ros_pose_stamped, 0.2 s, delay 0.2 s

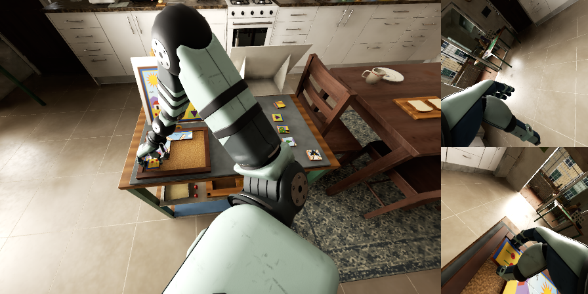R 484 -123 55, -7 7 -99, 73 68 0, 45, tips 13 9 104, 20 67 105, 6 68 105, -9 36 47. L 453 380 261, 0 0 -100, -99 -15 0, 81, tips 13 10 103, 18 -89 104, 3 -89 105, -11 -90 102. Base. Head -53 55. Camera 97 -56 575, 34 -46 -82, -80 -60 0
right_pose: {position: {x: 0.4837, y: -0.1229, z: 0.0548}, orientation: {x: -0.397, y: -0.916, z: -0.019, w: 0.048}}
right_gripper: {position: 0.0453}
right_thumb: {thumb_x: 0.0128, thumb_y: 0.0095, thumb_z: 0.1043}
right_index: {index_x: 0.0202, index_y: 0.0671, index_z: 0.1052}
right_middle: {middle_x: 0.0058, middle_y: 0.0676, middle_z: 0.1051}
right_ring: {ring_x: -0.0087, ring_y: 0.0356, ring_z: 0.0472}
left_pose: {position: {x: 0.4532, y: 0.3797, z: 0.2607}, orientation: {x: -0.759, y: 0.651, z: 0.001, w: 0.002}}
left_gripper: {position: 0.0806}
left_thumb: {thumb_x: 0.0126, thumb_y: 0.0103, thumb_z: 0.1033}
left_index: {index_x: 0.0177, index_y: -0.0890, index_z: 0.1043}
left_middle: {middle_x: 0.0034, middle_y: -0.0895, middle_z: 0.1053}
left_ring: {ring_x: -0.0105, ring_y: -0.0901, ring_z: 0.1021}
base: {forward: 0.0000, left: 0.0000, turn_left: 0.000}
head: {pan: -0.930, tilt: 0.960}

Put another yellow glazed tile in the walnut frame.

right_pose: {position: {x: 0.4875, y: -0.1223, z: 0.0462}, orientation: {x: -0.409, y: -0.911, z: -0.026, w: 0.044}}
right_gripper: {position: 0.0303}
right_thumb: {thumb_x: 0.0137, thumb_y: 0.0235, thumb_z: 0.1025}
right_index: {index_x: 0.0197, index_y: 0.0602, index_z: 0.1044}
right_middle: {middle_x: 0.0051, middle_y: 0.0614, middle_z: 0.1033}
right_ring: {ring_x: -0.0086, ring_y: 0.0353, ring_z: 0.0479}
left_pose: {position: {x: 0.4531, y: 0.3798, z: 0.2607}, orientation: {x: -0.759, y: 0.651, z: 0.001, w: 0.002}}
head: {pan: -0.927, tilt: 0.960}
